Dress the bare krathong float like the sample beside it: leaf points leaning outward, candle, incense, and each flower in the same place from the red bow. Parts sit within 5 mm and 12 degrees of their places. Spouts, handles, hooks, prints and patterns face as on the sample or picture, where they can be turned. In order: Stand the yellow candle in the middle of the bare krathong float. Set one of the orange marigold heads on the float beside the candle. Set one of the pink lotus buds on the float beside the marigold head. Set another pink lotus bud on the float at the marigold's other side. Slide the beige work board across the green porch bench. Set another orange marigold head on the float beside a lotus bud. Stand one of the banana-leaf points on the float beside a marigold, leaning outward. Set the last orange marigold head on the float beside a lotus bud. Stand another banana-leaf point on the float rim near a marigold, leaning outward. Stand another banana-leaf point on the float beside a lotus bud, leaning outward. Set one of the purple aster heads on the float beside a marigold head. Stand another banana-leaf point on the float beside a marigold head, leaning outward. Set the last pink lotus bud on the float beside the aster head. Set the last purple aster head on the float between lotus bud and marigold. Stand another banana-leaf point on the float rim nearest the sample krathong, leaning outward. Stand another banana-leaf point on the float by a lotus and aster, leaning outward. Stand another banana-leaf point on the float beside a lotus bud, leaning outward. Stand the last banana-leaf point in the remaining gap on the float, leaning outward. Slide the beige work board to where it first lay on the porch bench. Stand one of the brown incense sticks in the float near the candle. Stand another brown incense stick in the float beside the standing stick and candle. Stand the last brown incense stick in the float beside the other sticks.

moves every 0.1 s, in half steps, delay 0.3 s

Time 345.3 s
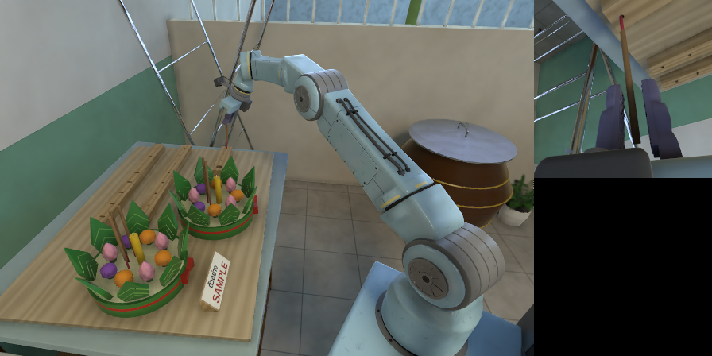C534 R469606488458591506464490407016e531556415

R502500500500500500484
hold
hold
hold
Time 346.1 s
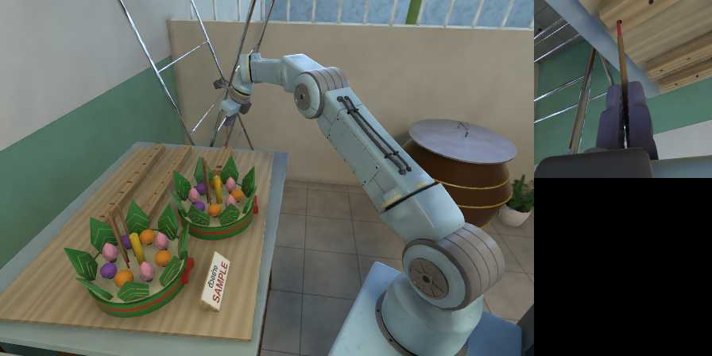C534 R469606487459591507464490407005e531554414

R504442504
R506442501500498500500
R501440488500488498500
R501430470503476494500
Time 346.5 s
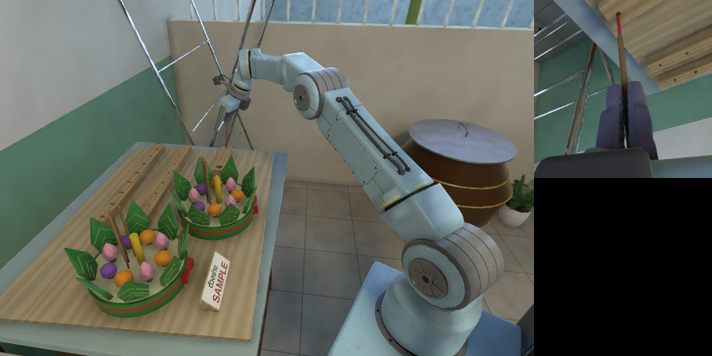C534 R469601488458591507464490407004e531555414

R499430446505466494500
R497440423505460492500
R499452407505456494500e519412446
R498466399505454494500e524414444
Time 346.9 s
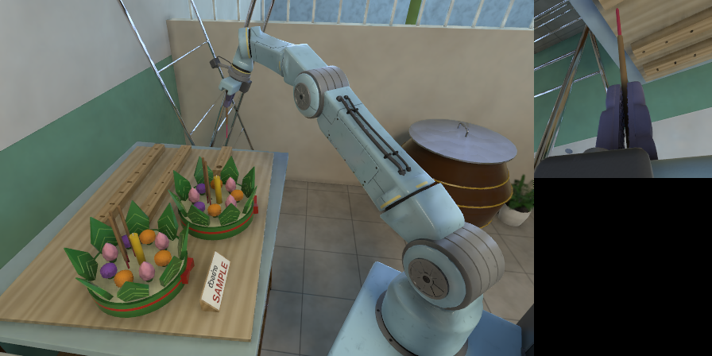C534 R469587484460592503476492403004e531554414

R498476397503456494500
R494484395502456496500
R496492393502454498500
R496498393502454498500
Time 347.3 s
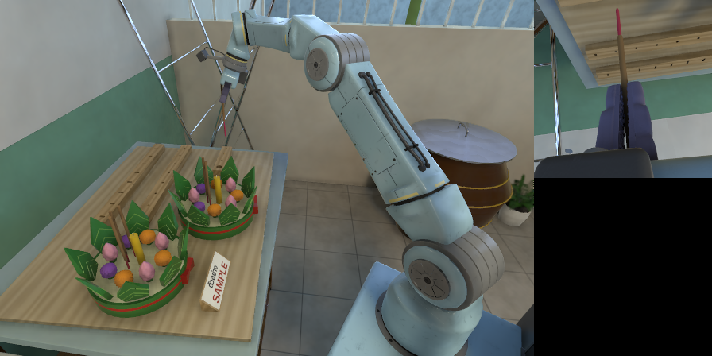C534 R469578464464593494508497400004e535536402

R494508395500456500500
R496516397500456502500
R498524399500454502500
R496534401500456502500
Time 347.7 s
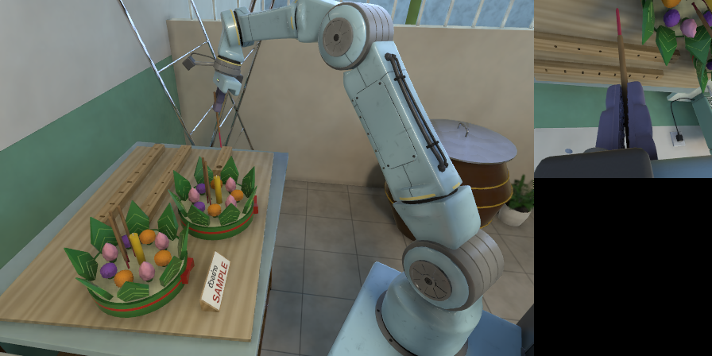C534 R468576440470594485541498409004e539522390

R494550415498458504500
R497558433498462504500
R496556459500474504500
R496544480500488502500e497508512
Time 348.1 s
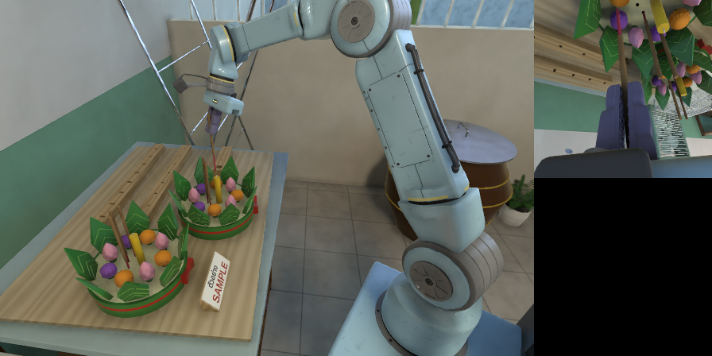C534 R467583418475594475569500428004e542516382

R499526494
hold
hold
hold
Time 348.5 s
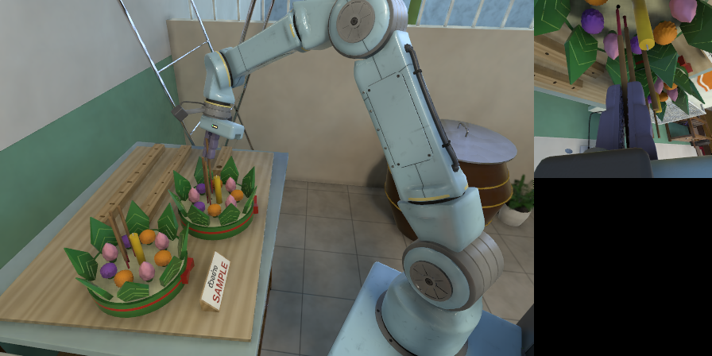C534 R466594410477593471580501440004e541516382

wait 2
R496502496
R493506491
R495508491
R498508498
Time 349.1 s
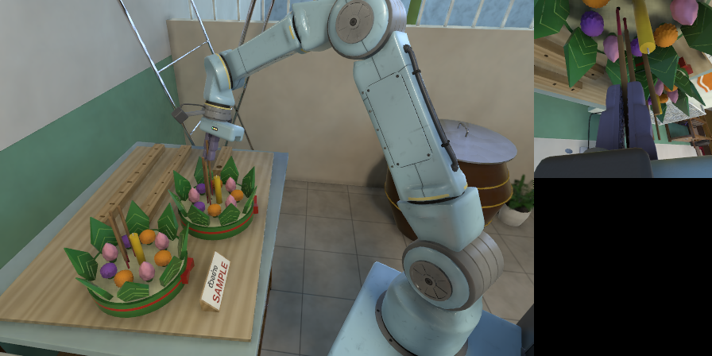C534 R466594410477593471580501440004e541517383

R500508500
R500508500
R500508500
R500510500
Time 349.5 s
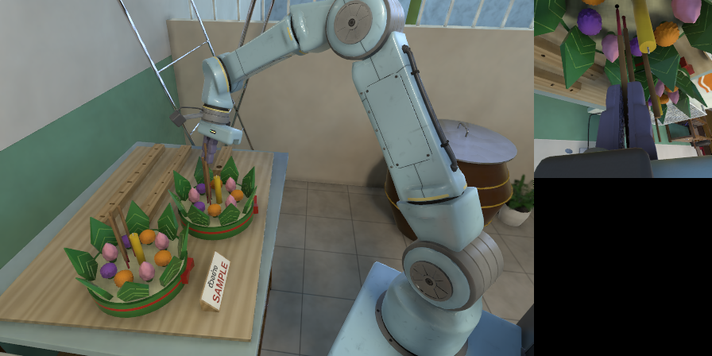C534 R465596409477593471580501440004e540517383

hold
hold
hold
R500510500
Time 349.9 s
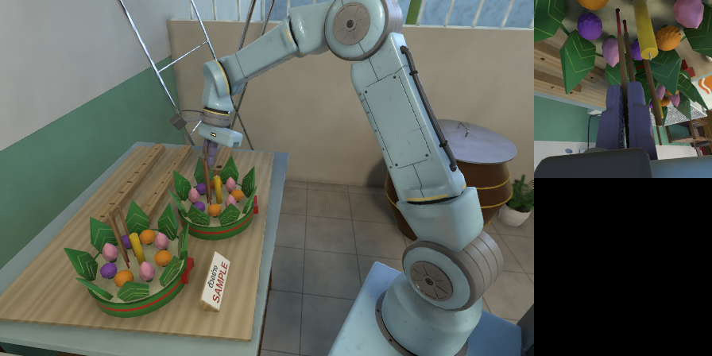C534 R465598409477593471580501440004e540518383

R500520500
R500526500
R500526498
R500518498
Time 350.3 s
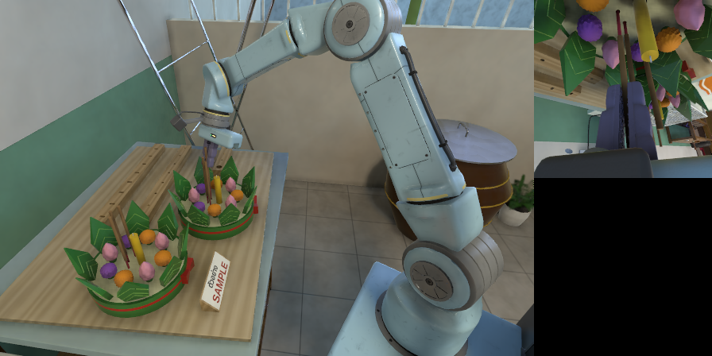C534 R466599409477593471580501440004e540518384

R498510500500500502510
R498508502500500500507
hold
hold
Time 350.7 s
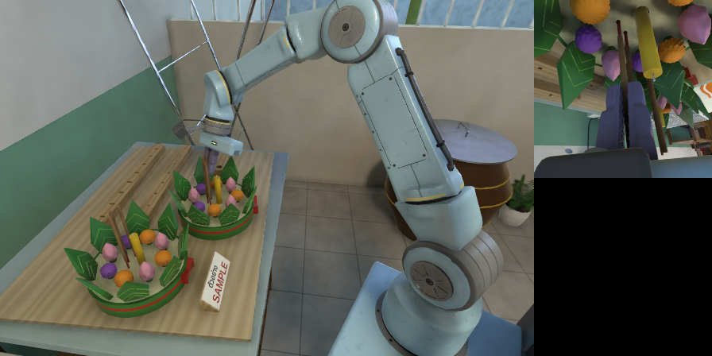C534 R466603409477593471580501440004e539519385

hold
R500500500
hold
hold
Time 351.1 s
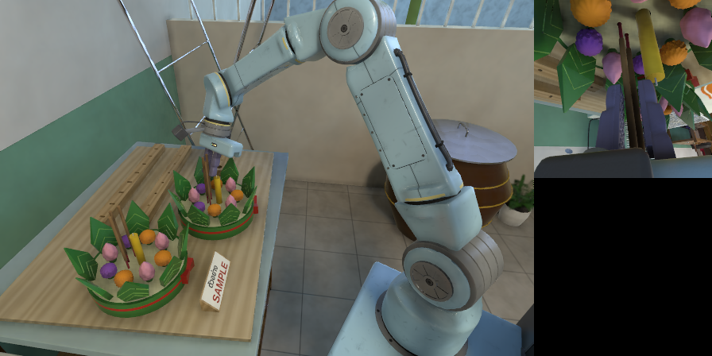C534 R465604409477593471580501440013e538519385

hold
R500496502
R503480508
R509462515
R508450523502496496500
R503452532505490490500
R485474549508482483500
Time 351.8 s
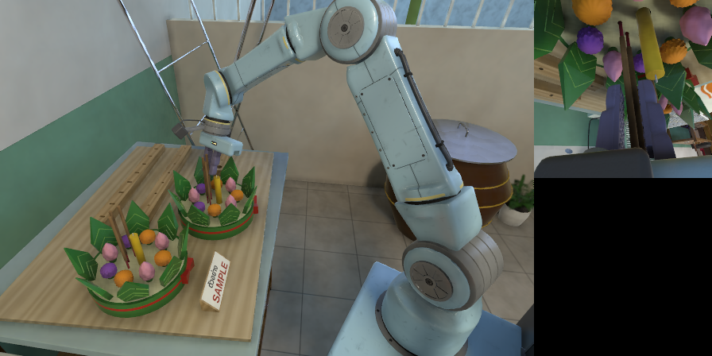C534 R466602410477593471580501440013e539519385

R470498563511474475500
R462520565511470471500
R464532557509472473500
R476538536506480480500
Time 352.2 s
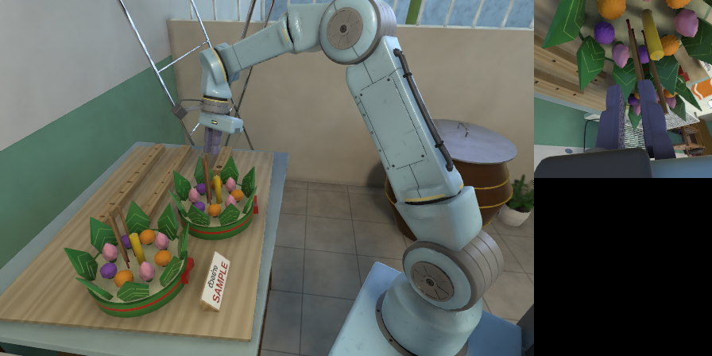C534 R466593417486595473584497446013e536521386

R488538517503488488500
R497522506
hold
hold
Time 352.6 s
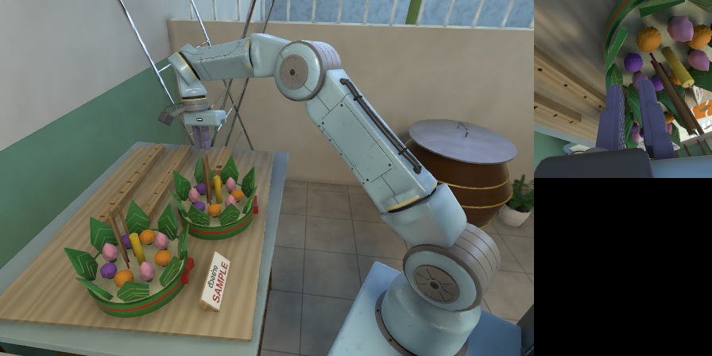C534 R459598429509597478591483463013e520538393

hold
R498508498
R498514496502500500500
R498516498
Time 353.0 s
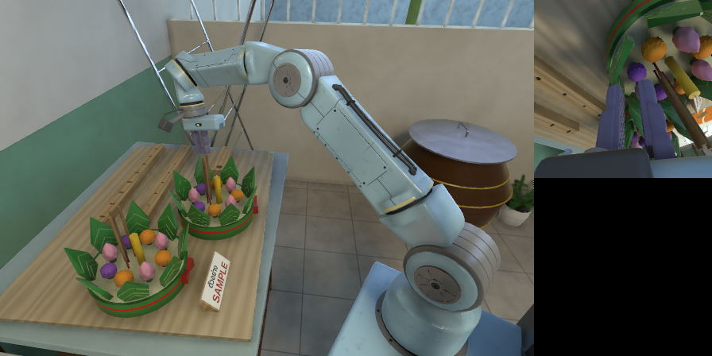C534 R458601429512597479592481465013e518541393

R500514500
R502516502
R502520502
hold
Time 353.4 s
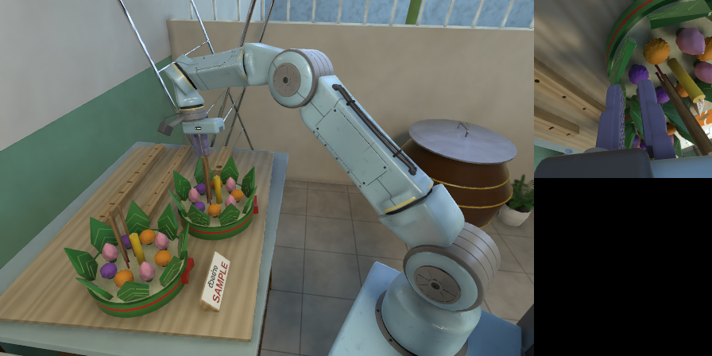C534 R458603429512597480592482465013e518541393

hold
hold
hold
hold
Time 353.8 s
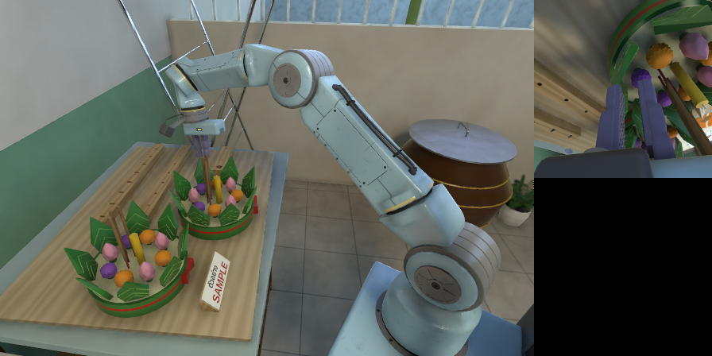C534 R458604430511597480592483465013e518541393

R501514494
hold
R503514494
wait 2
R500512496
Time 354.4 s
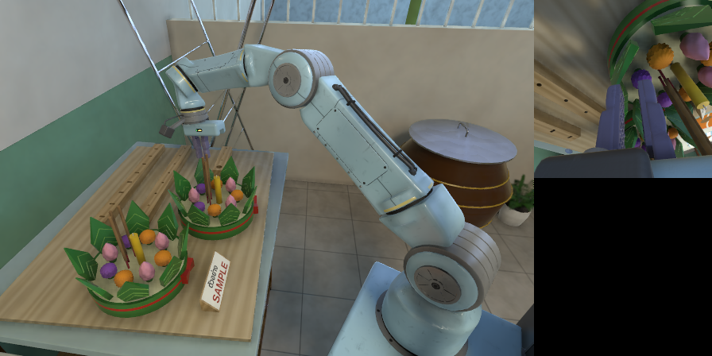C534 R458605430511597481592483464013e518541393

hold
R500512496
R500514496
R500516496
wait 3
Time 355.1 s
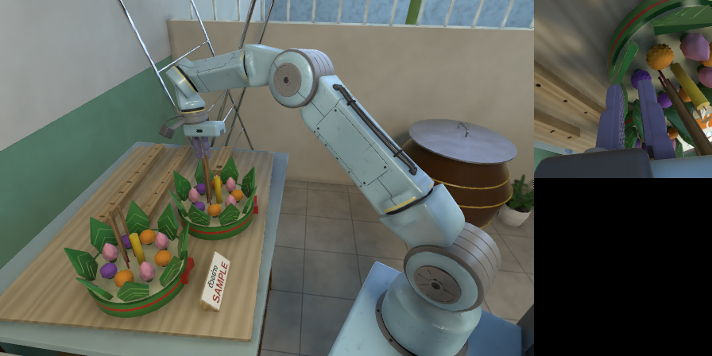C534 R458605429511597480592483464013e518541393

R502494496
R501470494
R491438487498500504500
R482420478497500512500e513476491
R475418469495500514500
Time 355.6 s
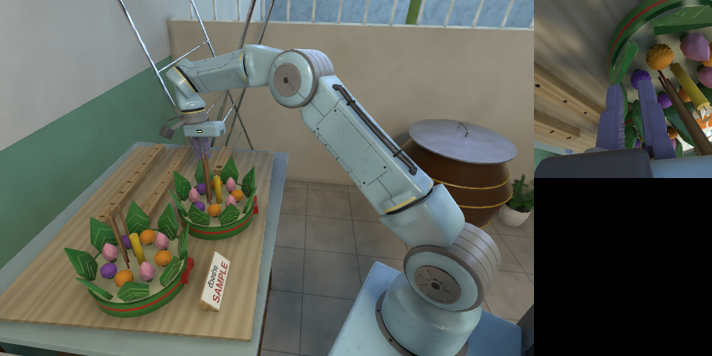C534 R458605429511597480592482465013e518541393

R469418463494500516540
R464420454494500516540
R464418454496500516540
R462422454496500516540
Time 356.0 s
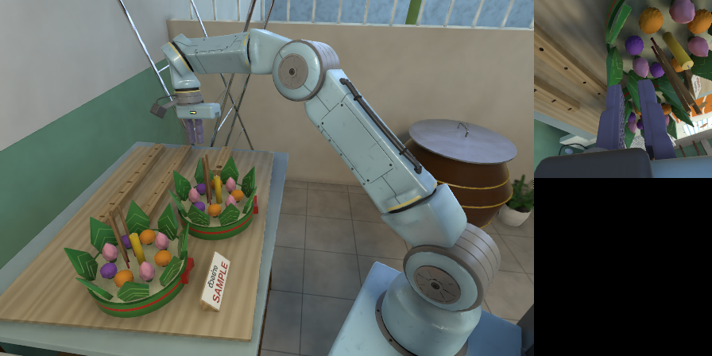C534 R455589425505597478593487465013e520536391

R461426452494500516540
R463428452494500516540
R464438454496500516540
R471460463497500512536
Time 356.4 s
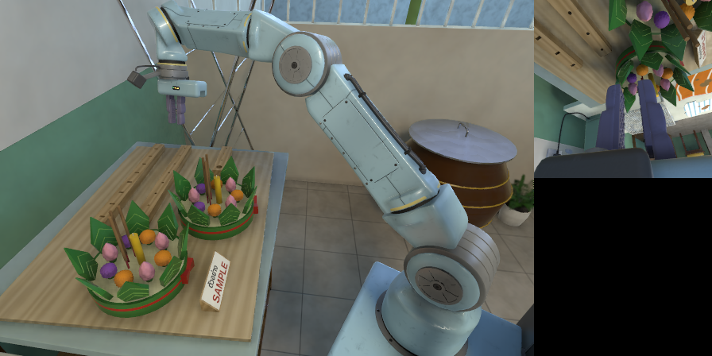C534 R447572415493597475594497465014e519533385

R480480474
R487494489
hold
hold
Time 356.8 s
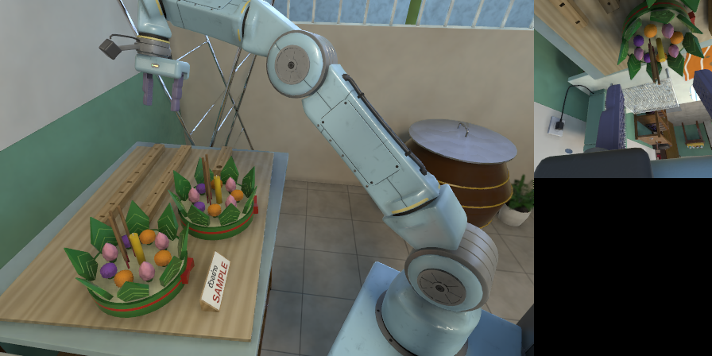C534 R440558405483594472594506465064e517532381

hold
hold
hold
hold
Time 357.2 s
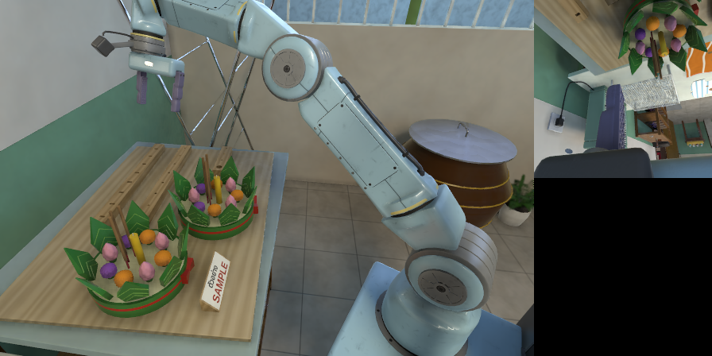C534 R438558403483594471594507465072e515533381

hold
hold
hold
hold
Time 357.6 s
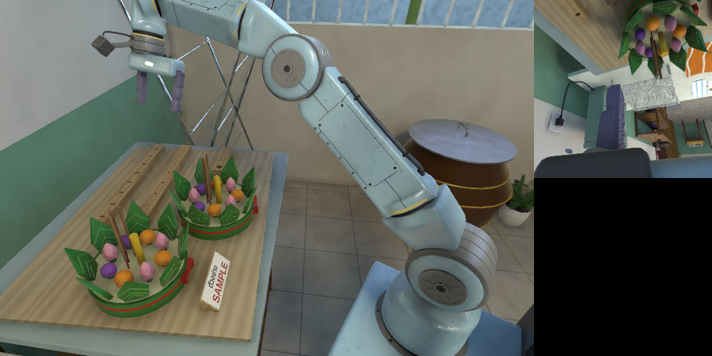C534 R438558403483594471594507465072e515533381

hold
hold
hold
hold
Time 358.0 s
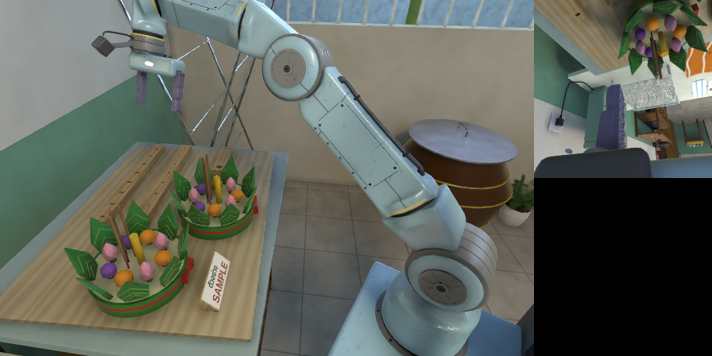C534 R438558403483594471594507465072e515533381

done
